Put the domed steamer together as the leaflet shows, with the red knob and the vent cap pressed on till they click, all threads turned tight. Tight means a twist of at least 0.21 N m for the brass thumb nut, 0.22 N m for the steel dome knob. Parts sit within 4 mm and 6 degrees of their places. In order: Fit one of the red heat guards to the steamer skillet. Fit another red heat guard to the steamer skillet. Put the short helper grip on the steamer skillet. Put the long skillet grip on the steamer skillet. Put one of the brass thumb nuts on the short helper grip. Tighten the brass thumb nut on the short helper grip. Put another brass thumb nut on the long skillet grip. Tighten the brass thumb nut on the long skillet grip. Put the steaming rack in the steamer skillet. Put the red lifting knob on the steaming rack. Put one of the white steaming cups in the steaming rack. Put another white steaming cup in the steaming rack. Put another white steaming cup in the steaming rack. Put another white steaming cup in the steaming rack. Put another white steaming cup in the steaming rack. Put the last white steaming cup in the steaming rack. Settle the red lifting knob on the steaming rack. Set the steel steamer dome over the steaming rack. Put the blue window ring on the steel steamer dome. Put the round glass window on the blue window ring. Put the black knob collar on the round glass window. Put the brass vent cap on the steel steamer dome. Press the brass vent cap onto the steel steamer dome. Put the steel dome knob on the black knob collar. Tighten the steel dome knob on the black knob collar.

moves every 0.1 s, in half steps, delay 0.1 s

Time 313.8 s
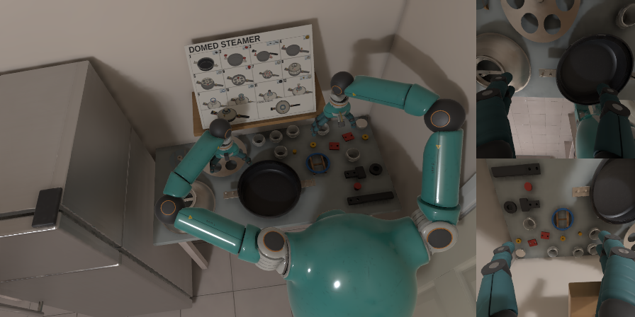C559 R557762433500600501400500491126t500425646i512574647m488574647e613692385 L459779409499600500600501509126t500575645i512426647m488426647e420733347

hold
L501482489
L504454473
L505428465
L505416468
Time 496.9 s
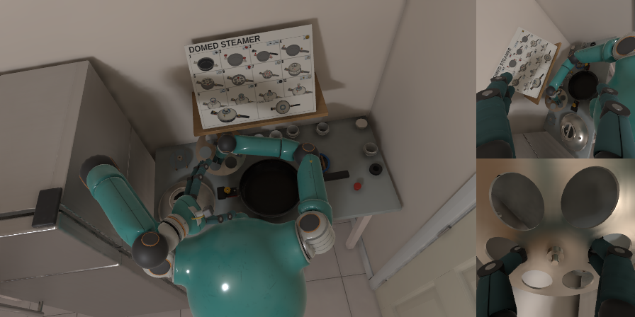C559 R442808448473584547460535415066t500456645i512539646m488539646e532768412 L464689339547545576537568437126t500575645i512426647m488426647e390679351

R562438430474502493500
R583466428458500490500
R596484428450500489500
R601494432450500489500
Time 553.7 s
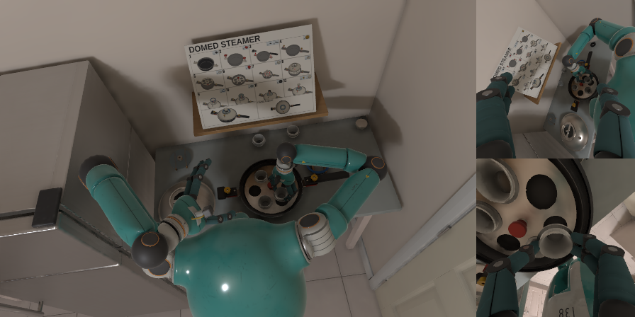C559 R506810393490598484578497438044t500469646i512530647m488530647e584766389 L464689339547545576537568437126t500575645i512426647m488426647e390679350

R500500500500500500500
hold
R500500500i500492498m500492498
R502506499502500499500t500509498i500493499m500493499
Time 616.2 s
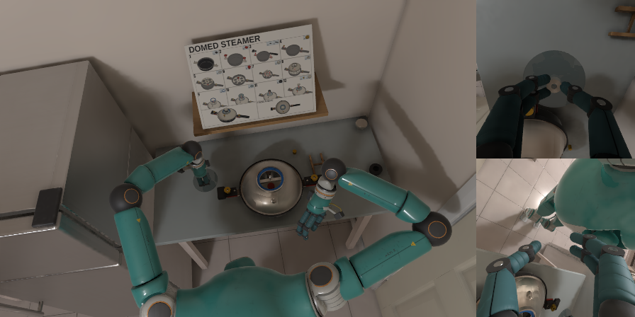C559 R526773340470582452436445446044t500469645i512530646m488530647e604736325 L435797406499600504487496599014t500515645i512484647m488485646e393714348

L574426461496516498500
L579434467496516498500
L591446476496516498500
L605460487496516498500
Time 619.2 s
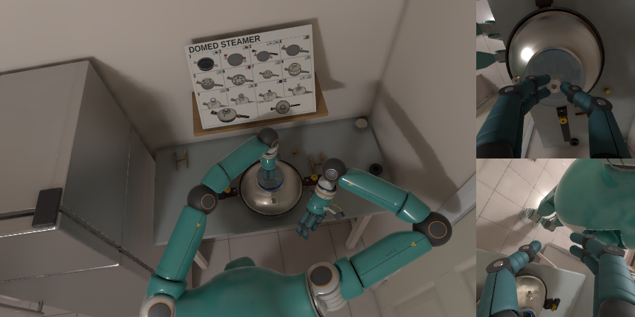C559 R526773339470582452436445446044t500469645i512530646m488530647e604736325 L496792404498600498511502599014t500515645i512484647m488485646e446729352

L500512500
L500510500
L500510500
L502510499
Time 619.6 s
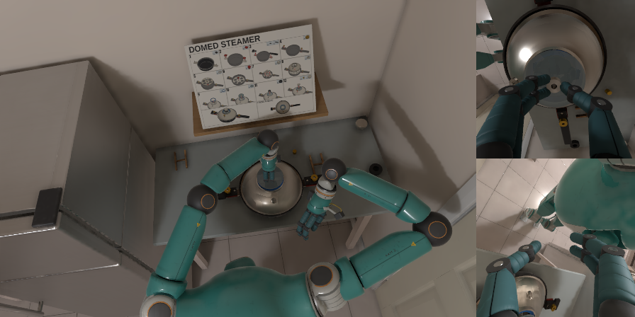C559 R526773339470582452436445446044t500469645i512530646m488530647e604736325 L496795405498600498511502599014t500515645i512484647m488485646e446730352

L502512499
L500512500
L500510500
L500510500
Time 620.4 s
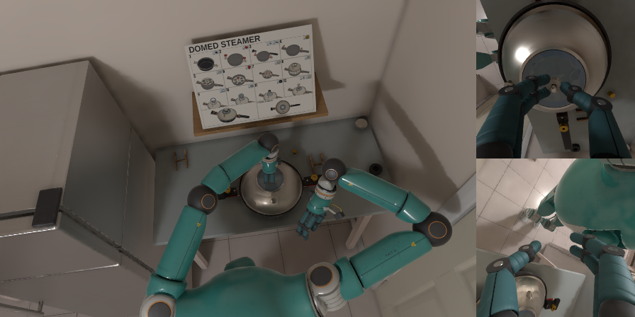C559 R526773339470582452436445446044t500469645i512530646m488530647e604736325 L496799405499600498511502599014t500515645i512484647m488485646e445732352

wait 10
L500498500t500488495m500508497
Lt500494498i500506498m500504499
L500496500t500501500i500499500m500499500
L500490500t500502500i500498500m500498500
L500470500t500503500i500497500m500497500
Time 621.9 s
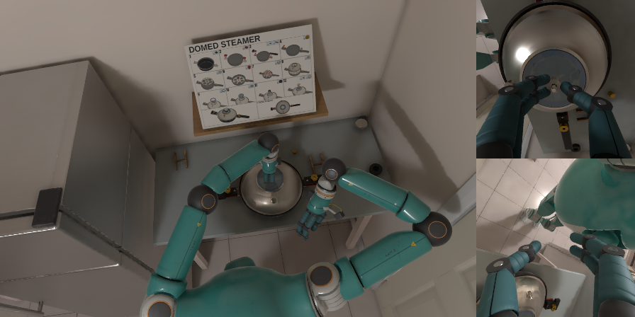C559 R526773340470582452436445446044t500469645i512530646m488530647e604736325 L496798405498600498511502599017t500517646i512482647m488483647e446732352

L500454500t500503500i500496500m500496500
L500468500t500504500i500497500
Lt500503500
hold
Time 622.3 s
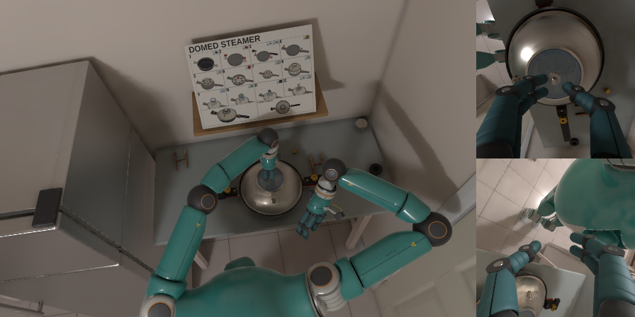C559 R526773339470582452436445446044t500469645i512530646m488530647e604736325 L496791405499600498511502599024t500520646i512479647m488480647e446729351

Lt500502500m500499500
Lt500501500
hold
L500500497
hold
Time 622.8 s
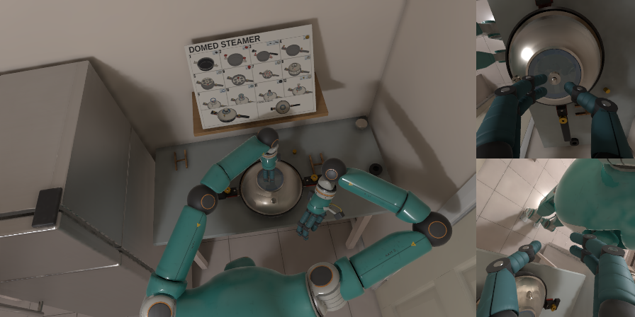C559 R526773339470582452436445446044t500469645i512530646m488530647e604736325 L496792404498600498511502599026t500522646i512479647m488479647e446729351

L500500500
hold
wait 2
L500492503
L498468510502498493500
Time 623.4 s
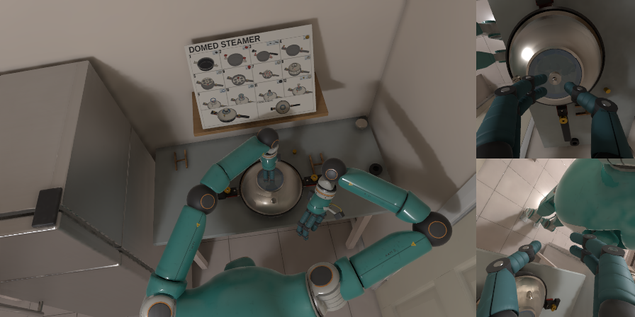C559 R526773339470582452436445446044t500469645i512530646m488530647e604736325 L496790405499600498511502599026t500522646i512479647m488479647e446729351

L494436518506494485500
L487402526508492478500
L483370529512492473500
L474338528514492466500
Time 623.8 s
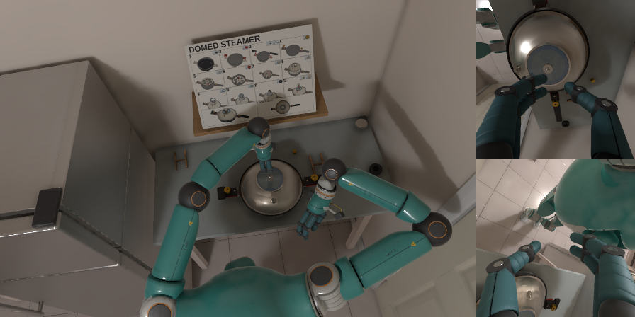C559 R526773340470582452436445446044t500469645i512530646m488530647e604736325 L494770410514599504505495600026t500522646i512479647m488479647e438719351

L466312522517492461500e427434482
L453290512522494457500e416428475
L441280496523496456500e413432465
L430270479525496454500
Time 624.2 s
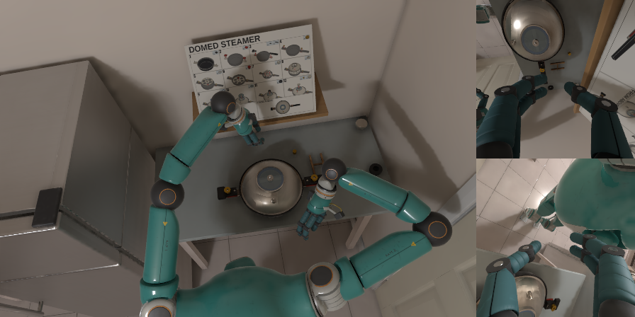C559 R526773340470582452436445447044t500469645i512530646m488530647e604736325 L484719413548585522495477597026t500522646i512479647m488479647e421704345

L424280463526498456500
L420296449527500457500
L418318440526500462500
L424350440522500470500e439474456
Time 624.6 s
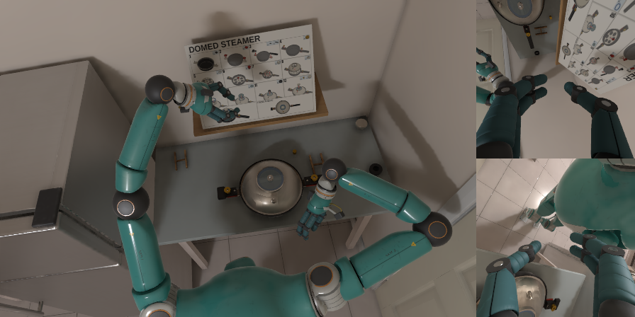C559 R526773339470582452436445447044t500469645i512530646m488530647e604736325 L468679403568564536486463592026t500522646i512479647m488479647e403692333

L438384445518502475500
L453416458513502482500
L470452473508502488500
L490482488
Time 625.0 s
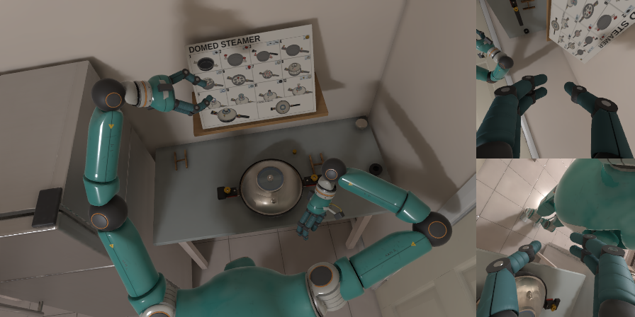C559 R526773339470582452436445446044t500469645i512530646m488530647e604736325 L457659393577549541481456588026t500522646i512479647m488479647e394689327

hold
hold
hold
hold
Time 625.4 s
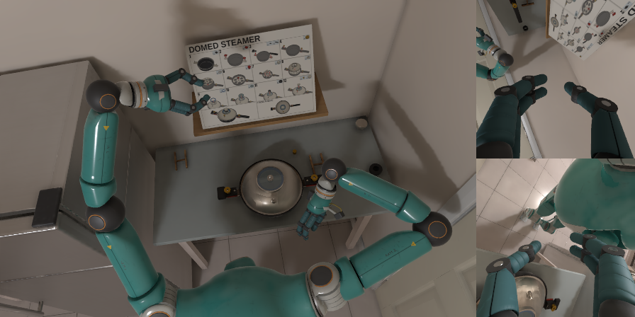C559 R526773339470582452436445446044t500469645i512530646m488530647e604736325 L458659393577549541481456588026t500522646i512479647m488479647e394689327

B508500500
B523500500
B538501500
B548501500
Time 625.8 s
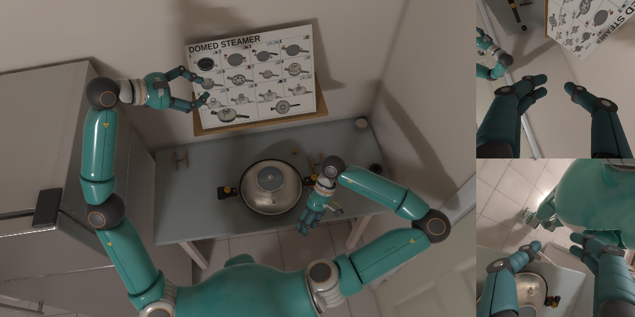C559 R525772347469582452436445446044t500469645i512530646m488530647e603736334 L457658400577549541481455588026t500522646i512479647m488479647e393689336

B549501501
L500498500 B541500501
B527500500
hold
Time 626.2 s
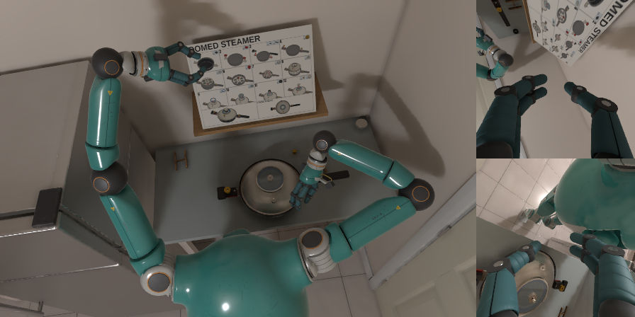C559 R522773368470582451436445447044t500469645i512530646m488530647e600736352 L454659422577549541481456588026t500522646i512479647m488479647e391689354

hold
hold
hold
hold
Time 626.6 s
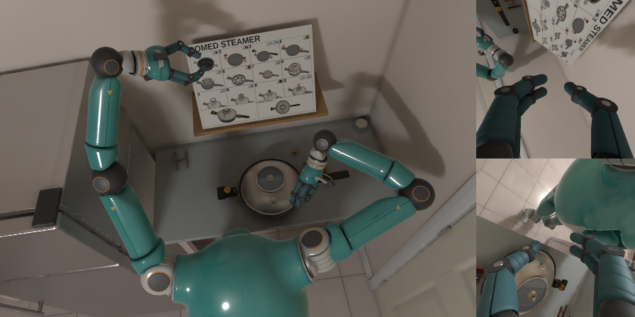C559 R522772365470582452436445446044t500469645i512530646m488530647e600736351 L454659419577549541481456588026t500522646i512479647m488479647e391689353

hold
hold
hold
hold
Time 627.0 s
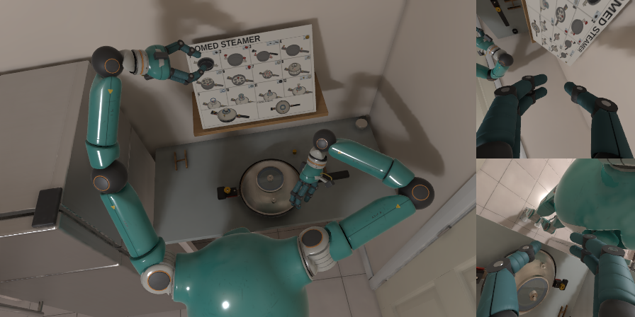C559 R522772366470582452436445446044t500469645i512530646m488530647e600736352 L454659419577549541481456588026t500522646i512479647m488479647e391689353

hold
R532518523505518496500t500495500i500505500m500505500
R563534544509538492500t500492500i500509500m500509500
R580542551512548490500i500508500 L502498496
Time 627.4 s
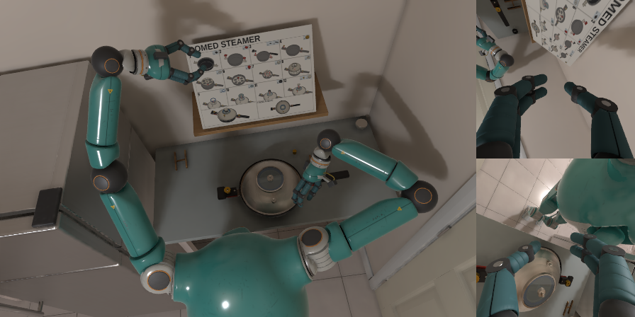C559 R529776371465584459428448454051t500465645i512533646m488533647e603733343 L454659420577549541481456588026t500522646i512479647m488479647e391689354

R584546553511552488500
R586546556512554486500
R585546558510552484500
R585546558507552484500
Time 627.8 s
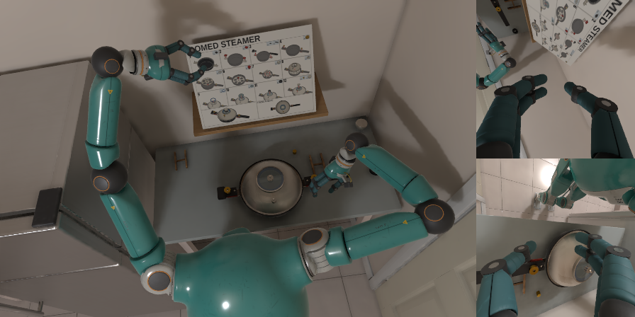C559 R550788385462591483409460488060t500461645i512538646m488539647e603725328 L454659420577549541481456588026t500522646i512479647m488479647e391689353

R583546556507554484500
R581546556506554482500
R582546557503554482500
R582546557502554483500
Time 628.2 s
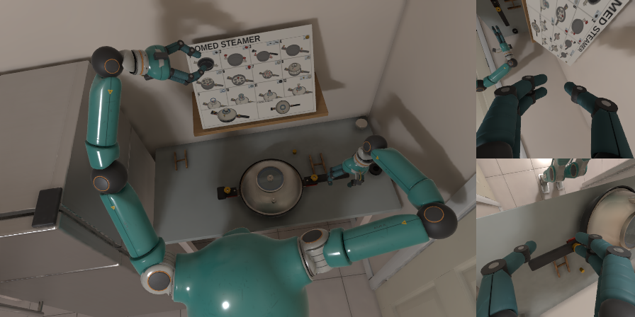C559 R566797396469595498407470520060t500461645i512538646m488539647e603724327 L454659420577549541481456588026t500522646i512479647m488479647e391689353

R582546557499554483500
R582546557498552481500
R582548560496552483500
R582548560495554484500
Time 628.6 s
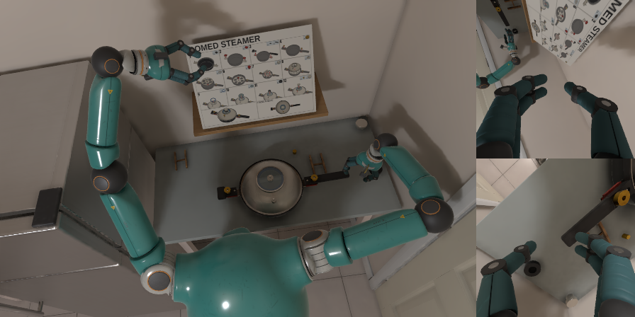C559 R587808411483598507422483561061t500461645i512538646m488539647e604730334 L454659420577549541481456588026t500522646i512479647m488479647e391689353

R580546559492556483500
R580546559492554483500
R576550557490552485500e493560562
R556554545490546488500e487550557
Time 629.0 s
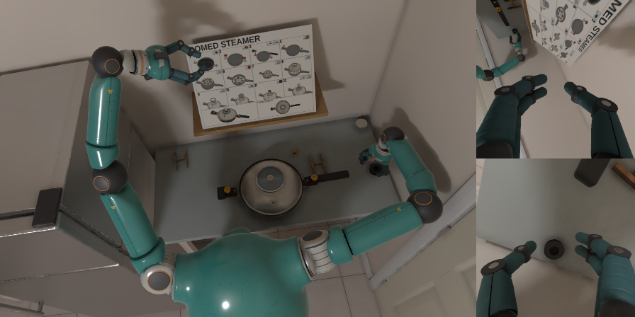C559 R603817422495600504448494585061t500461645i512538646m488539647e604743346 L454659420577549541481456588026t500522646i512479647m488479647e391689354

R534552529492536491500
R517532515496522495500
hold
R498498501502500499500
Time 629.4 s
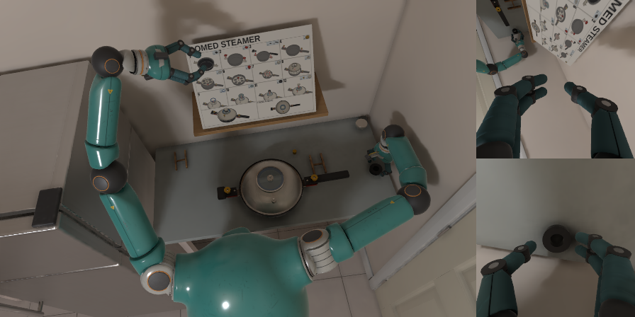C559 R608825426499600501464499593061t500461645i512538646m488539647e602749353 L454659420577549541481456588026t500522646i512479647m488479647e391689353

hold
R500500500
R500502500
R501512502
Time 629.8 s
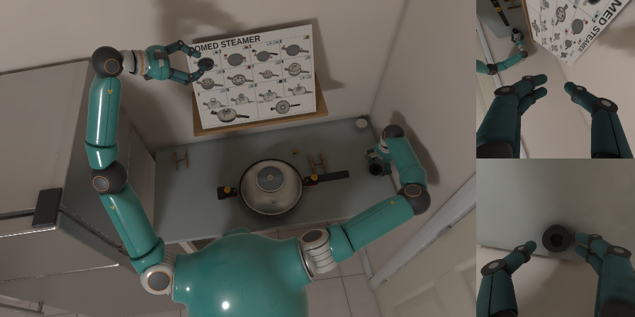C559 R608825426499600501464498593061t500461645i512538646m488539647e603749352 L454659420577549541481456588026t500522646i512479647m488479647e391689353

R500522503
R500526503
R500522500
R500512500
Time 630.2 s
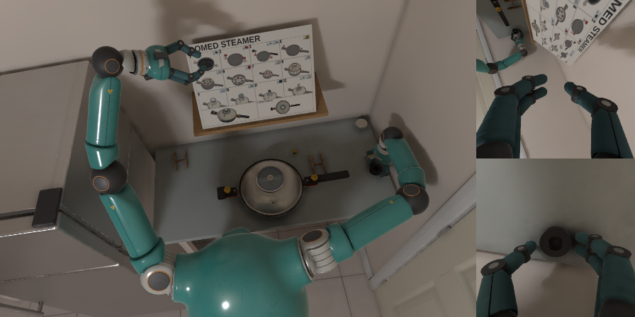C559 R608830426499600501464498593061t500461645i512538646m488539647e602751354 L454659420577549541481456588026t500522646i512479647m488479647e391689353

R500504500
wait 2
Rt500505500i500495500m500495500
hold
Rt500505500
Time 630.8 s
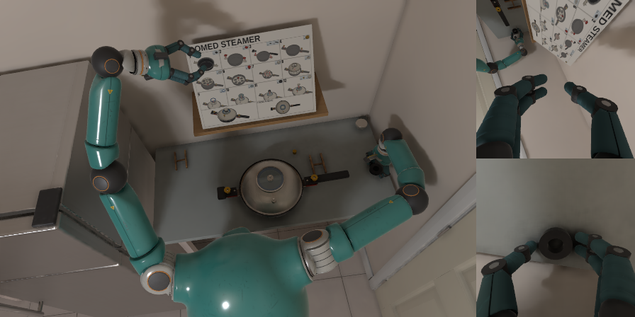C559 R608830426499600502463498593053t500465645i512535646m488535647e602752354 L454659420577549541481456588026t500522646i512479647m488479647e391689353

Rt500505500i500495500m500495500
Rt500505500i500495500m500495500
Rt500505500i500495500m500494500
Rt500505500i500495500m500494500
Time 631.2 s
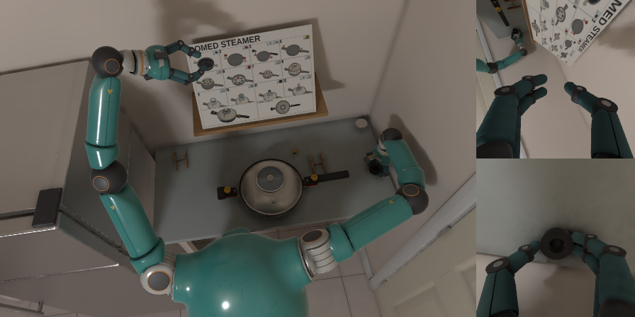C559 R608830426499600502463498593044t500469646i512530647m488531647e602751354 L454659420577549541481456588026t500522646i512479647m488479647e391689353

Rt500501500i500499500m500499500
Rt500506498i500496499m500495498
Rt500513497i500491498m500491498
Rt500517495i500488497m500488497
hold
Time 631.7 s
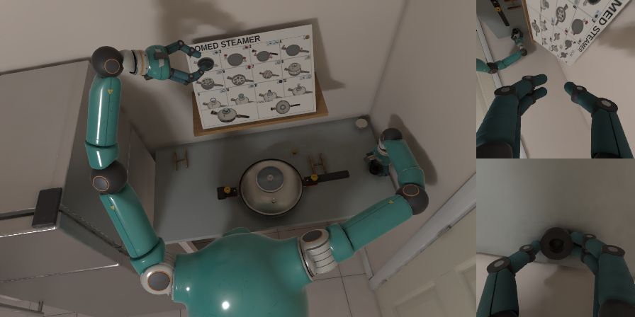C559 R608830426499600502464498593042t500471645i512530646m488530647e602751354 L454659420577549541481456588026t500522646i512479647m488479647e391689353

Ri500487497m500487497
hold
hold
R500468500500498500500
R494438499500494500500
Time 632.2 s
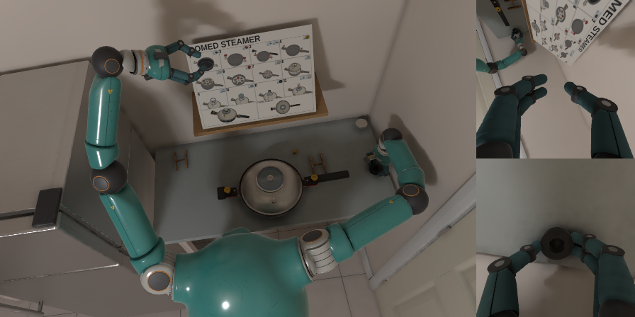C559 R608825426499600502462498593042t500471645i512530646m488530647e602750353 L454659420577549541481456588026t500522646i512479647m488479647e391689353

R467422493500482500500
R434424489500472500500
R409438483500466500500
R396456479498464501500
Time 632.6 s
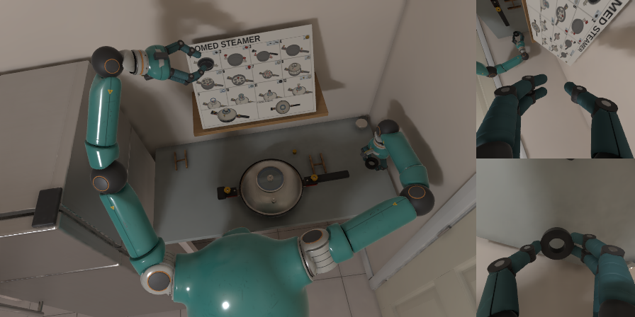C559 R592811423500600502443498582042t500471645i512530646m488530647e603743349 L454659420577549541481456588026t500522646i512479647m488479647e391689353

R390468478498464501500
R390470478498466501500
R388470479498466501500
R387470478498464501500
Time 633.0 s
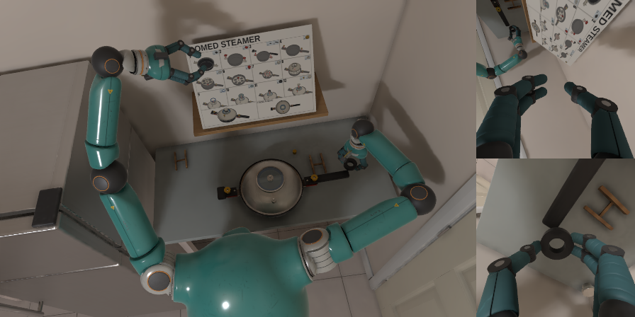C559 R568804419499600501423499564042t500471645i512530646m488530647e602742351 L454659420577549541481456588026t500522646i512479647m488479647e391689353

R390470478498466501500
R390470478498466501500
R388470479498464501500
R388470479497464503500e468508556
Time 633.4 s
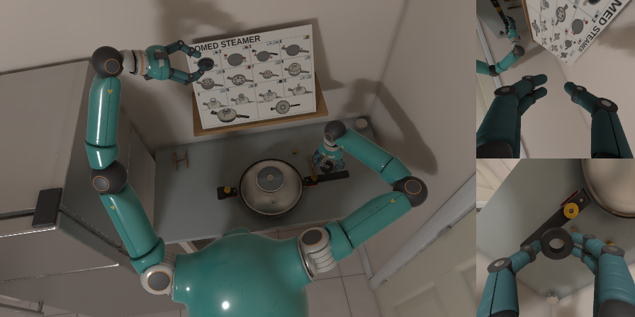C559 R543797414499600500409499542042t500471645i512530646m488530647e598745360 L454659420577549541481456588026t500522646i512479647m488479647e391689353

R387470478497466503500e460508563
R389470476498466501500
R389470476500464500500
R390470478500464500500
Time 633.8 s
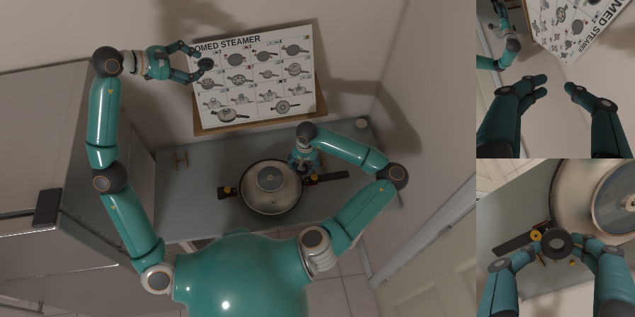C559 R519791409499600500401499516042t500471645i512530646m488530647e587746375 L454659420577549541481456588026t500522646i512479647m488479647e391689353

R388472479498466501500e426480564
R391474479498466501500e424458553
R414494482500470503500e434472540
R440516486500478503500
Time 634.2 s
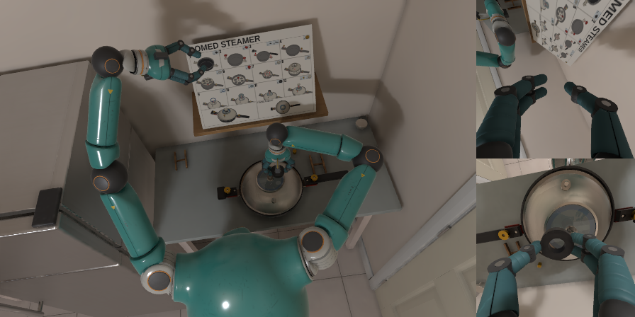C559 R498788405499600499400499492042t500471645i512530646m488530647e572741387 L454659420577549541481456588026t500522646i512479647m488479647e391689353

R472518494498488501500
R492506499
hold
hold
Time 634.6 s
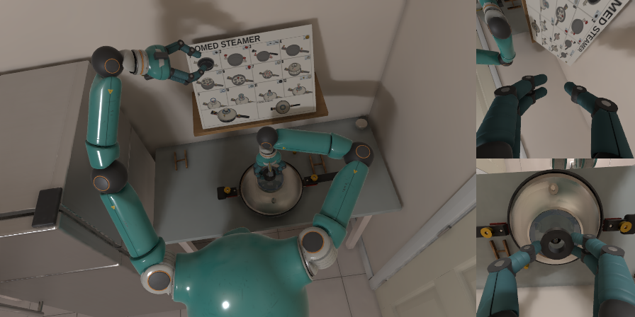C559 R496790404499600498401499489042t500471645i512530646m488530647e568743389 L454659420577549541481456588026t500522646i512479647m488479647e391689353

hold
R503504503501500502500
R503508503
R503510503
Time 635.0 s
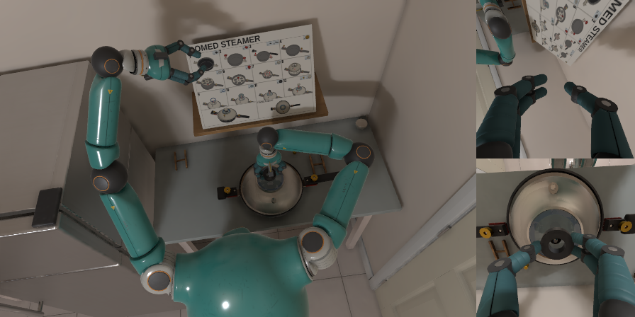C559 R496791405498600499401498489042t500471645i512530646m488530647e569743389 L454659420577549541481456588026t500522646i512479647m488479647e391689353

R501512502
R501512502
R500512500
R500510500
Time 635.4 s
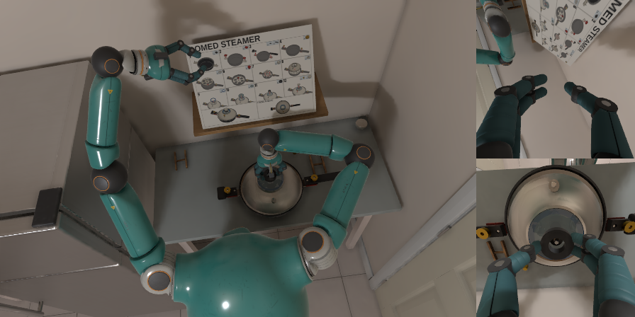C559 R496793405498600499401498489042t500471645i512530646m488530647e569744389 L454659420577549541481456588026t500522646i512479647m488479647e391689353

R500510500
R500512500
R500512500
R500512500
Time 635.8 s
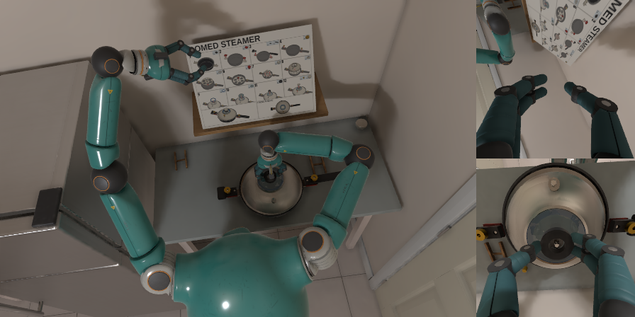C559 R496796405498600499401498489042t500471645i512530646m488530647e570746389 L454659420577549541481456588026t500522646i512479647m488479647e391689353

R500510500
R500512500
R500512500
R500510500
